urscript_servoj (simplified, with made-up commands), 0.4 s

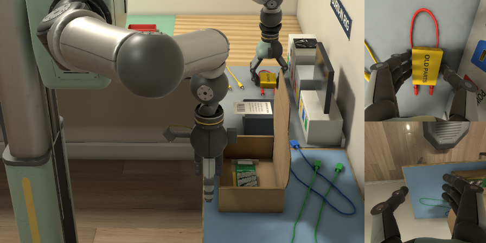R joints 117 60 -125 142 -73 -1 77, 343 -268 188, 0 0 -100, 0 100 0, 73, tips 0 -46 145, 23 44 147, 0 44 147, -23 44 147. L joints 83 50 -124 47 -55 22 -88, 556 585 20, 1 0 -100, 100 -6 1, 61, tips 0 41 145, 23 -38 147, 0 -39 147, -23 -38 147. Torso joints 796. Base. Camera 336 -1308 943, -4 86 -50, 100 4 -2
right: servoj([2.0445, 1.0537, -2.1820, 2.4763, -1.2709, -0.0116, 1.3503])
right: rq_move(108)
right: set_thumb([0.000, -0.046, 0.145])
right: set_index([0.023, 0.044, 0.147])
right: set_middle([0.000, 0.044, 0.147])
right: set_ring([-0.023, 0.044, 0.147])
left: servoj([1.4466, 0.8796, -2.1695, 0.8221, -0.9581, 0.3826, -1.5359])
left: rq_move(131)
left: set_thumb([0.000, 0.041, 0.145])
left: set_index([0.023, -0.038, 0.147])
left: set_middle([0.000, -0.039, 0.147])
left: set_ring([-0.023, -0.038, 0.147])
set_torso([0.796])
set_base([0.000, 0.000, 0.0000])

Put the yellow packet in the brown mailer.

right: rq_move(107)
right: set_thumb([0.000, -0.046, 0.144])
left: rq_move(180)
left: set_thumb([0.000, 0.034, 0.145])
left: set_index([0.023, -0.032, 0.147])
left: set_middle([0.000, -0.032, 0.147])
left: set_ring([-0.023, -0.032, 0.147])
set_base([0.000, 0.000, -0.0001])
